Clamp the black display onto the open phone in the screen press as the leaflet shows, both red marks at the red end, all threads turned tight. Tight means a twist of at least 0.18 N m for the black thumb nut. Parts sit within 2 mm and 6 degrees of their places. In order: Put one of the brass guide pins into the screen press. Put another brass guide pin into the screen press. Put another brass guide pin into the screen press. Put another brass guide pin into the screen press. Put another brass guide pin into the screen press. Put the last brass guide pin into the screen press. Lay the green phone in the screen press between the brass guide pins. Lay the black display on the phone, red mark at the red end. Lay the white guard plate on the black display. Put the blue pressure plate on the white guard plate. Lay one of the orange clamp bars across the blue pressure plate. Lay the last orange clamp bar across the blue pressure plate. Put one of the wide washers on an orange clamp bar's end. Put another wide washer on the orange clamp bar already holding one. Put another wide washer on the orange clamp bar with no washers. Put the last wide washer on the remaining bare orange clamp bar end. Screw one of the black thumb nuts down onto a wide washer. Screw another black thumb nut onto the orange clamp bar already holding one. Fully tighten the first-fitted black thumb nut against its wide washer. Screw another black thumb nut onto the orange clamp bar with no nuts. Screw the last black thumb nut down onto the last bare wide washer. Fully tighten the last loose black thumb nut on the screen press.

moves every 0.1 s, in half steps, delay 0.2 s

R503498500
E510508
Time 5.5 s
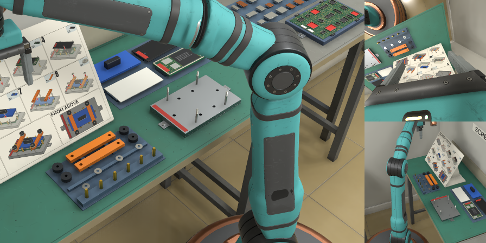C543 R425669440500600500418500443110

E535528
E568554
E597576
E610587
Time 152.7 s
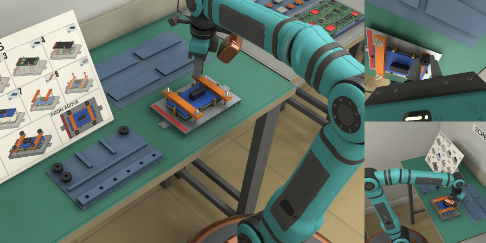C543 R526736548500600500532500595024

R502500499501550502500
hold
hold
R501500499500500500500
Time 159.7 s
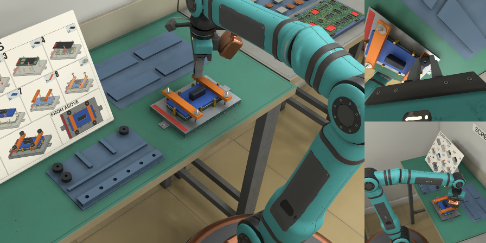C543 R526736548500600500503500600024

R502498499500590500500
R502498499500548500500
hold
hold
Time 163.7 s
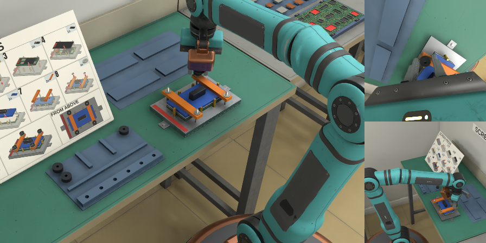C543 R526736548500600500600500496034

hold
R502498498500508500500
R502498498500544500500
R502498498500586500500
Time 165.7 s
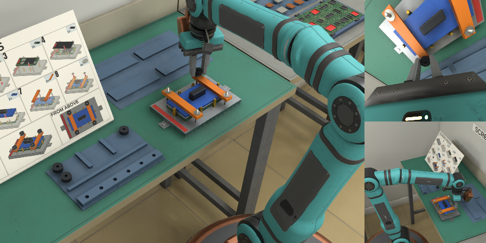C543 R526736548500600500403500474024

R502498500502634500500
R502498500502634500500
R502498499500632500500
R503498500500632500500
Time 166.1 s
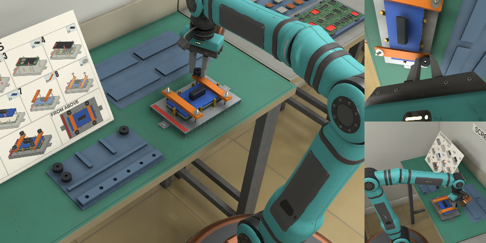C543 R526736548499600500414500550024

R503498500500634500500
R503498499498634499500
R503498499498634499500
R502498498498634500500
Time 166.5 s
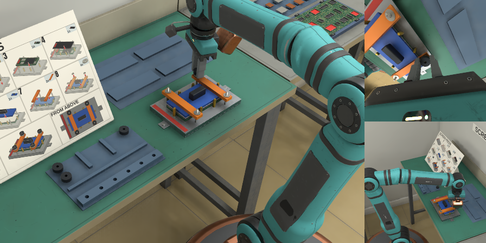C543 R525736548499600500474500597024

R502498500500634500500
R502498500500626500500
R502498499500590500500
R502498499500548500500
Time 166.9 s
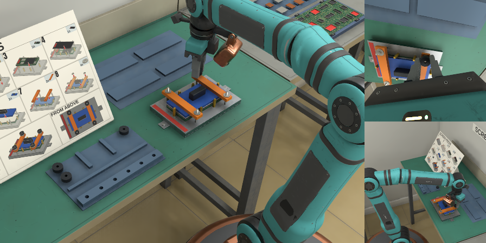C543 R526736548500600500550500587024

hold
hold
hold
hold
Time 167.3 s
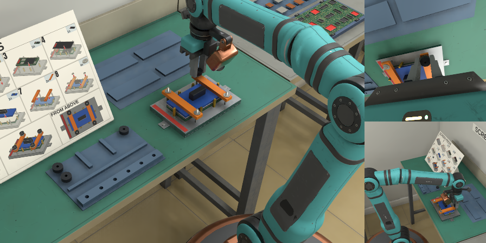C543 R526736548500600500573500568024

R503498497500458500510
R503498497500414500500
R501498499500380500500
R502498499500368500500
R500498500500366500500
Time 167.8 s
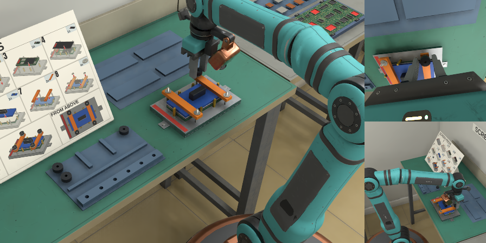C543 R526736548499600500559500581034

R501498498502366500500
R502498498502366500500
R500498498502366500500
R501498498500366500500
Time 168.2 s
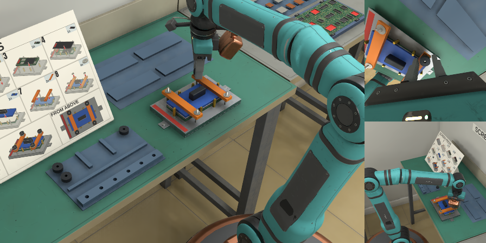C543 R526736548499600500485500599034

R501498498500366500500
R501498499500366500500
R502498499502368499500
R502498499502368499500
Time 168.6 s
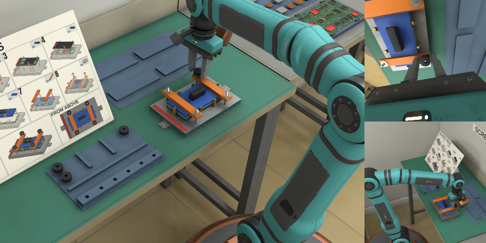C543 R526736548500600500419500559034

R501498498500366500500
R502498498500366502500
R500498498500366502500
R501498498500366500500
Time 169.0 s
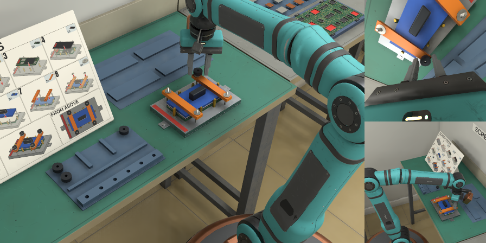C543 R526736548500600500401500485034

R501498498500366500500
R501498499500366500500
R502498499500366500500
R502498499500366500500
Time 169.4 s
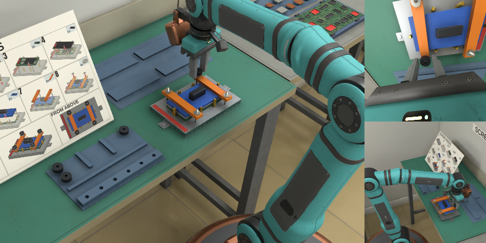C543 R526736548500600500441500420034

R500498500500366500500
R500498500500368500500
R500498498500368500500
R501498498500366500500
